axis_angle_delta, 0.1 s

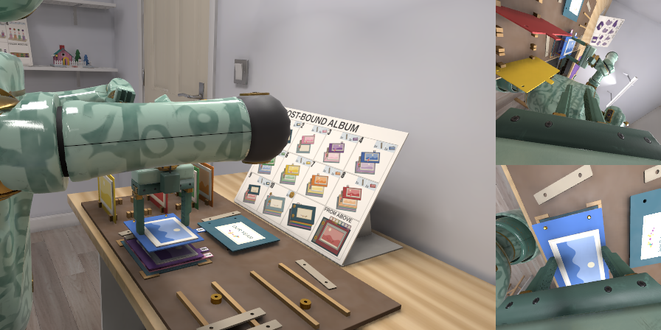R 399 -5 70, 0 0 -100, 100 1 0, 83. L 423 322 220, -20 -95 -25, 19 -28 94, 22. Camera 111 -741 401, 53 81 -25, 84 -54 5

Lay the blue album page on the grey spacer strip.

right position: -0.1 0.0 -0.8; gripper: 7.3
left position: 0.5 0.1 -0.2; rotation: 0.22 -0.87 -0.45 3.4
